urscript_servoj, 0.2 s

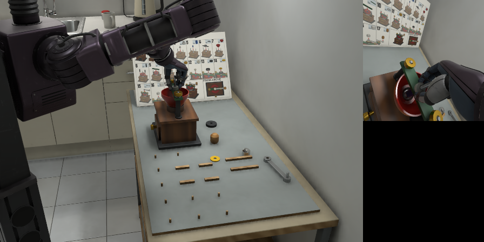R joints 114 35 -123 125 56 -68 104, 472 -85 202, -1 0 -100, 100 -8 -1, 18, tips 12 24 105, 20 55 105, 5 55 105, -9 36 47, -18 35 43. Torso joints 688. Base. Camera -318 -889 656, 63 62 -46, 70 -72 0
servoj([1.9832, 0.6155, -2.1391, 2.1893, 0.9813, -1.1920, 1.8190])
rq_move(198)
set_thumb([0.012, 0.024, 0.105])
set_index([0.020, 0.055, 0.105])
set_middle([0.005, 0.055, 0.105])
set_ring([-0.009, 0.036, 0.047])
set_little([-0.018, 0.035, 0.043])
set_torso([0.688])
set_base([0.000, 0.000, 0.0000])

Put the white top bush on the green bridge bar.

servoj([1.9823, 0.6143, -2.1392, 2.1878, 0.9814, -1.1914, 1.8193])
rq_move(242)
set_thumb([0.013, 0.026, 0.104])
set_middle([0.005, 0.054, 0.105])
set_little([-0.018, 0.034, 0.044])
